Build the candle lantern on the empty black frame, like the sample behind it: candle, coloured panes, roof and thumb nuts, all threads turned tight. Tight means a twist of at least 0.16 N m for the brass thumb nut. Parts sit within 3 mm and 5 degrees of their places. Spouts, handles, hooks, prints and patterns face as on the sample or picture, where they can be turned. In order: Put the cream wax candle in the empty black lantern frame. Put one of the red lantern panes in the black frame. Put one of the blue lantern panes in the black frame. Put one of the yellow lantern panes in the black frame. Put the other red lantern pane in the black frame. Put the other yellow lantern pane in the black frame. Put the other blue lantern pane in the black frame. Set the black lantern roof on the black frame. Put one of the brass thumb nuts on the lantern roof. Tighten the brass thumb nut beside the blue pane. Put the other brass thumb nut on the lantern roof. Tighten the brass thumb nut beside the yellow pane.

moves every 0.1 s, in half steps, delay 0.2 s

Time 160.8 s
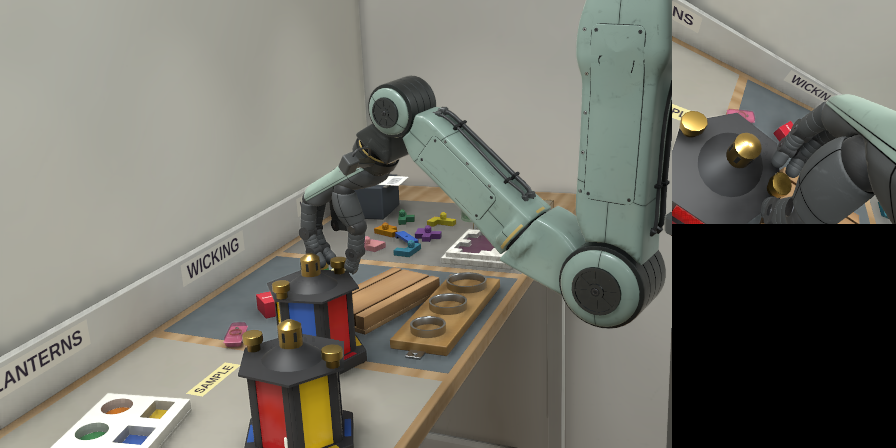C517 R493605545500600500428500570034t520530648i530583650m508583650r487549579e574596484

R501500542
R480502532
R480502506
R490502480
R496498472
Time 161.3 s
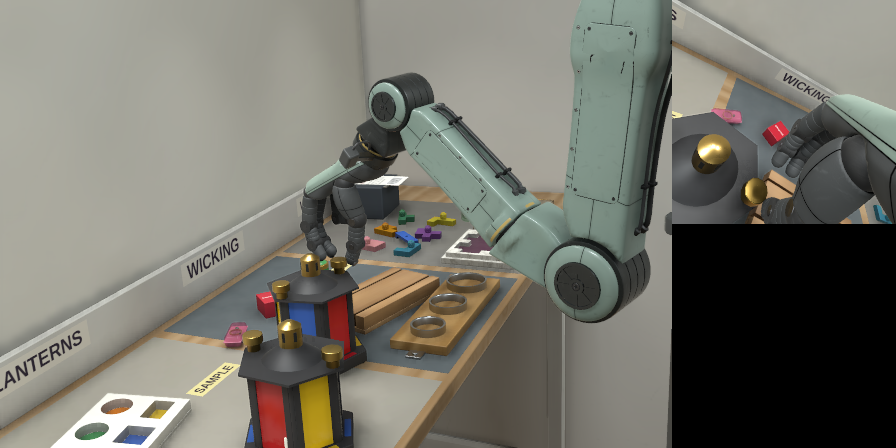C517 R492606553500600500428500570034t518530648i530583650m508583650r487549579e570596487

R493498471t505499501
R488500477t507501501
R486502485t508503501
R512500497t507506500
R537498510t506507499
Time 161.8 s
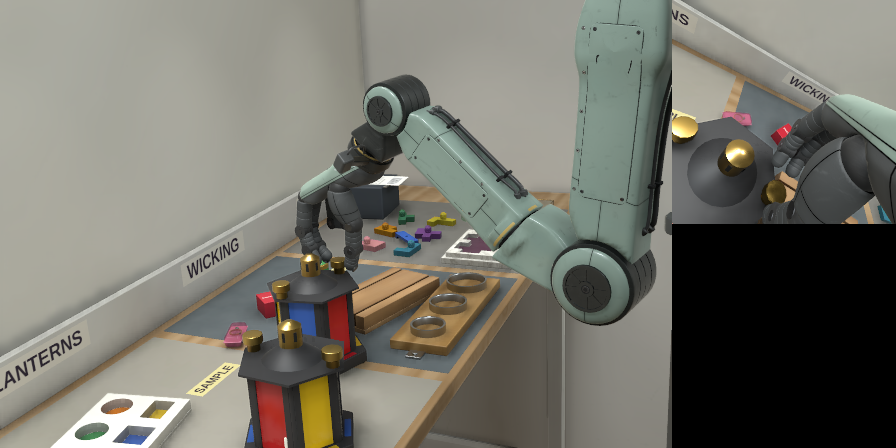C517 R490605547500600500428500569039t518524649i530583650m508583650r487549579e572596485

R519498530t502506499
R486502542t498501499
R477504517t497499500
R486502485t498499500
R495498470
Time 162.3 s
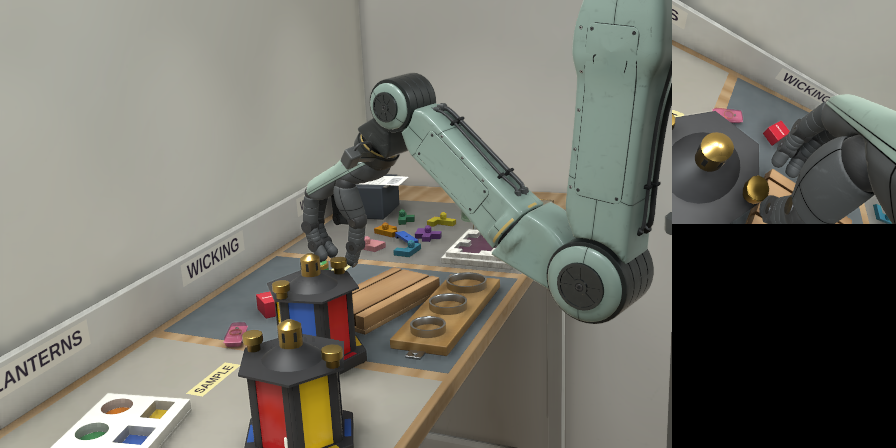C517 R492606553500600500428500569034t519530648i530583650m508583650r487549579e570596487

R495500470
R487500475t507500501
R485500484t508502500
R512500497t508505500
R538498511t506507499
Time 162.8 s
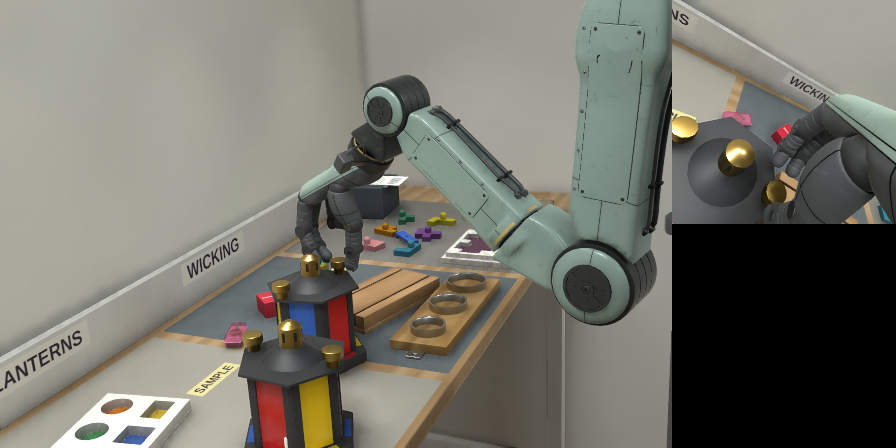C517 R490605547500600500428500569039t517524649i530583650m508583650r487549579e572596486

R519498530t503506499
R487502539t498501500
R477504517t497499500
R486502485t497500500
R495500470
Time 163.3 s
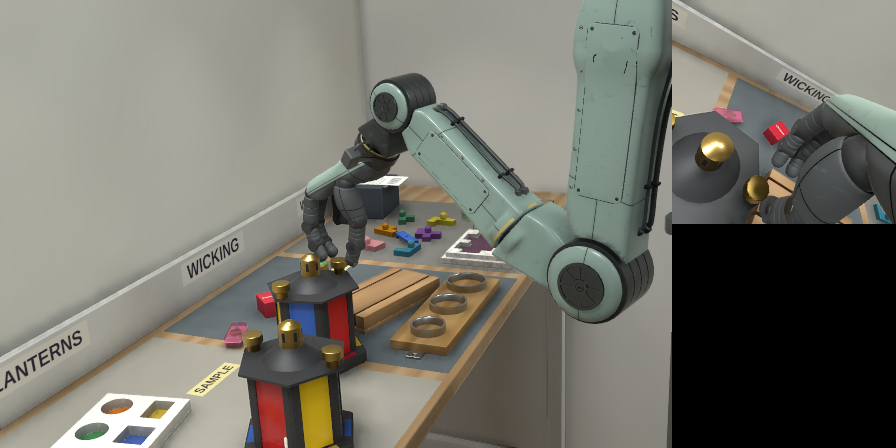C517 R492606553500600500428500569034t519529649i530583650m508583650r487549579e570596487

R495500470t504500500
R488500477t507501500
R485500484t508502500
R511498495t508505500
R537496510t507507500
